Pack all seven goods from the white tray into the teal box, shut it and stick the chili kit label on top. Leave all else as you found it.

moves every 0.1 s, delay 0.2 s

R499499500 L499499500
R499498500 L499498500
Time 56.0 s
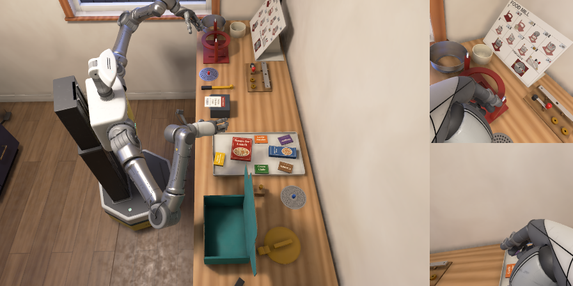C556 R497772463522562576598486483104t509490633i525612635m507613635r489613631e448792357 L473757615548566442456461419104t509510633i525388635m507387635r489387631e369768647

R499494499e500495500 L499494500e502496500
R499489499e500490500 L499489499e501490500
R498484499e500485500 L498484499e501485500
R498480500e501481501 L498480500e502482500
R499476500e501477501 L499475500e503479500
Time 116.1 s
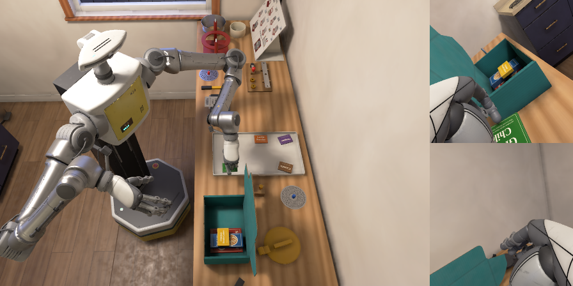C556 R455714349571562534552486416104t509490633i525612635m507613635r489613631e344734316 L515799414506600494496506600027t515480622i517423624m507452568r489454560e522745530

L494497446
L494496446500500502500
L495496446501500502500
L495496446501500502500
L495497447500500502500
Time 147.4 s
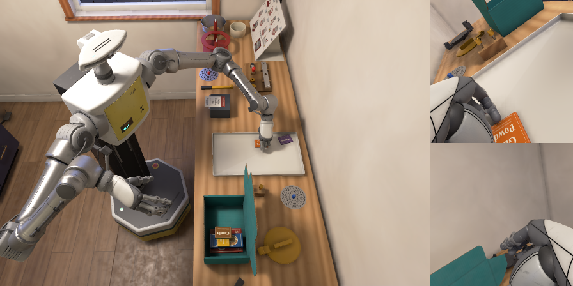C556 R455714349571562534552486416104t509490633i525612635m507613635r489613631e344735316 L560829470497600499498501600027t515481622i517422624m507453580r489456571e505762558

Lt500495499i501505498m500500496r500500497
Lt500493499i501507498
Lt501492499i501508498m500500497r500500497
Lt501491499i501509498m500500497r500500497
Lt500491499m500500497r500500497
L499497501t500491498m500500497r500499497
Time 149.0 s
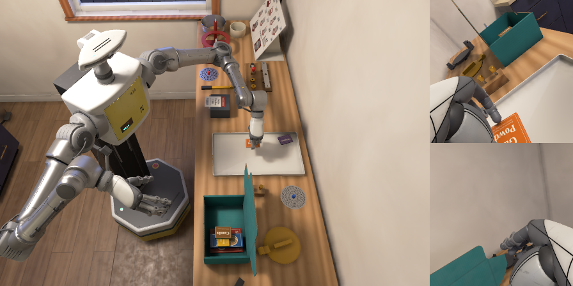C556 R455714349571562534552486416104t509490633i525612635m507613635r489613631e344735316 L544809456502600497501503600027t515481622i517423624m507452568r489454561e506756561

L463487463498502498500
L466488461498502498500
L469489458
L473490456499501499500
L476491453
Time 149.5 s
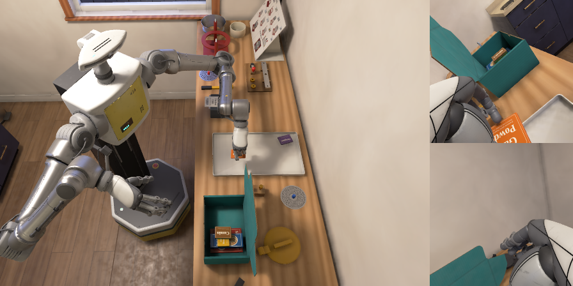C556 R455714349571562534552486416104t509490633i525612635m507613635r489613631e344735316 L525803436506600494504506600027t515481622i517423624m507452568r489454561e508763551

L480492451
L484493450500500501500
L488495450500499502500
L491496449500498502500
L493496449500498502500
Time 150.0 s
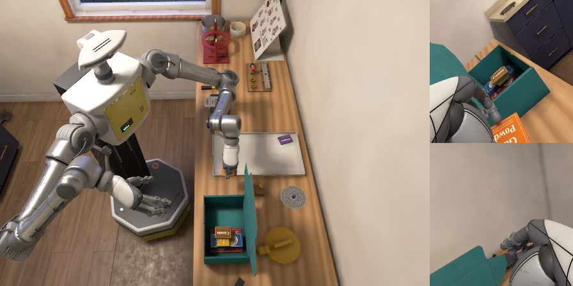C556 R455714349571562534552486416104t509490633i525612635m507613635r489613631e344734316 L514799409505600495504505600027t515481622i517423624m507452568r489454561e514770525

L494497449501499502500
L495497448501499502500
L495497448500498502500
L495496449500498502500
L496496449500498501500
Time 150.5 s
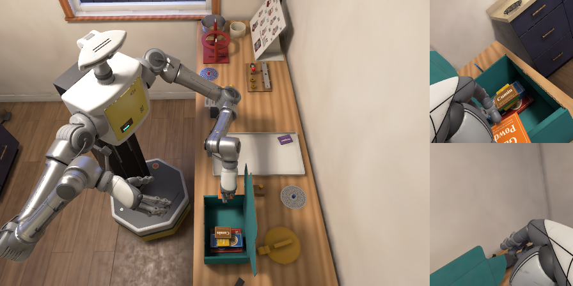C556 R455714349571562534552486416104t509490633i525612635m507613635r489613631e344734316 L510797381501600497502503600027t515481622i517423624m507452568r489454561e514769495

L496497448500498501500
L495501449500498502500
L496508455
L498525471499499501500
L500539487499499500500
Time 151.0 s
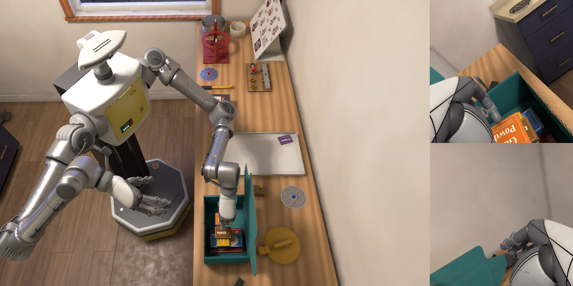C556 R455714349571562534552486416104t509490633i525612635m507613635r489613631e344734315 L507798352496600500499500600027t515481622i517423624m507452568r489454561e508763467

L501538498
L501527502
L500515503
hold
hold
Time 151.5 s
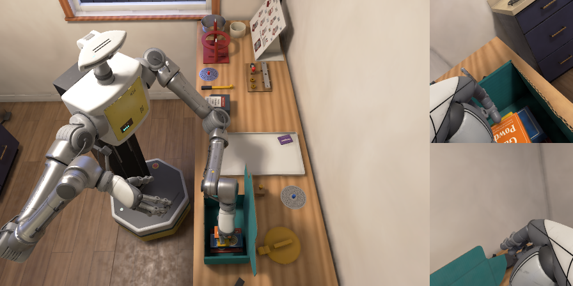C556 R455714349571562534552486416104t509490633i525612635m507613635r489613631e344734315 L507814346496600500498500600027t515481622i517423624m507452568r489454561e500768459

hold
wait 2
L501498503
L501498504
hold
hold
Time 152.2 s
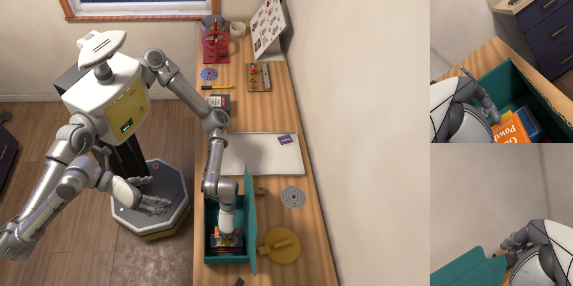C556 R455714349571562534552486416104t509490633i525612635m507613635r489613631e344734315 L507814346496600499498501600027t515481622i517423624m507452568r489454561e500769460

hold
Lt501495499i501505498
Lt500499500i500501500
Lt500501500i500499500
hold
Lt500502501i500498500
Lt499504503i499494500m500501504r500501503
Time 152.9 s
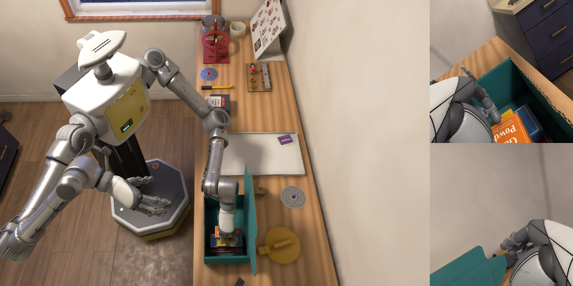C556 R455714349571562534552486416104t509490633i525612635m507613635r489613631e344734315 L507814347496600499498501600027t515481622i517423624m507452568r489454561e500769460

Lt499505505i499491503m500501506r500502506
Lt497509509i499489507m500500506r500503507
Lt497510509i500493509m500500507r500501506
Lt498509506i500490508m500500506r500500505
Lt498510502i500491505
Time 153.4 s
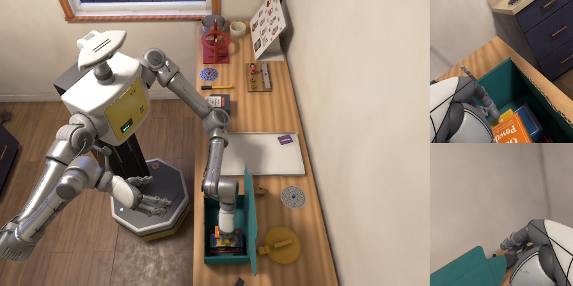C556 R455714349571562534552486416104t509490633i525612635m507613635r489613631e344734315 L507814347496600499498501600038t513487628i516413628m507453573r489456566e500769460

Lt498508500i500488502m500500502
Lt498510500i500489500m500500501
Lt498510499i500490499
Li501492499
hold
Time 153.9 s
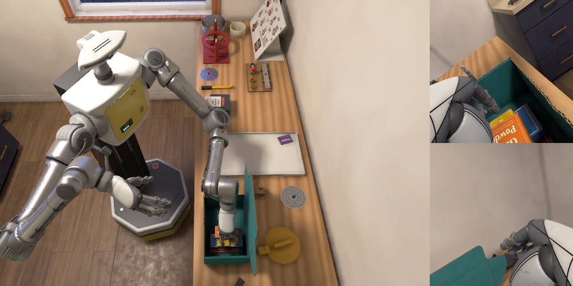C556 R455714349571562534552486416104t509490633i525612635m507613635r489613631e344734315 L507814347496600499498501600063t510503634i516395636m507453580r489456571e500769460

hold
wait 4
L499498502
L499493502
L500483501
L500471503
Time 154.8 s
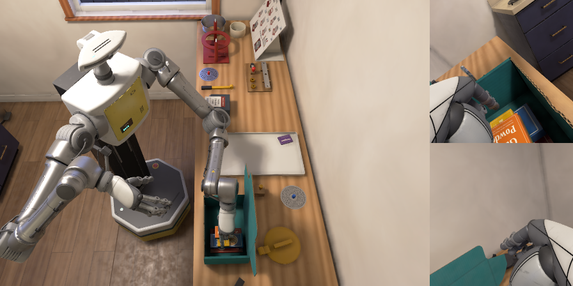C556 R455714349571562534552486416104t509490633i525612635m507613635r489613631e344734315 L507814347496600499498501600073t509510633i517389635m507453580r489456571e500769460

L500460509e513481504
L500461521
L501476538500501499500
L502492551500502499500
L502500556500503500500
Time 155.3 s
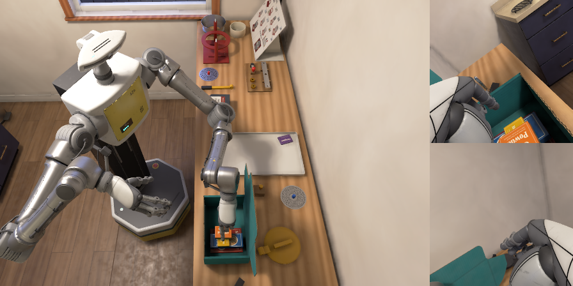C556 R455714349571562534552486416104t509490633i525612635m507613635r489613631e344734315 L507798353497600499498501600073t509510633i517389635m507453580r489456571e506763464

L502502556500503500500
L502503556501503500500
L502503555501502500500
L502503556501502500500
L502502556501502499500
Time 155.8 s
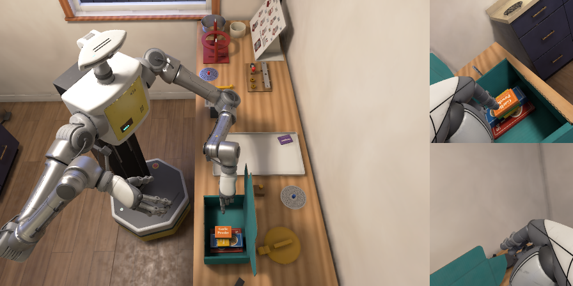C556 R455714349571562534553486416104t509490633i525612635m507613635r489613631e344734316 L509798381499600498502502600073t509510633i517389635m507453580r489456571e513769490

L504503556501502499500
L507504555500502499500
L511504554
L516505553500500499500
L522506550500499498500
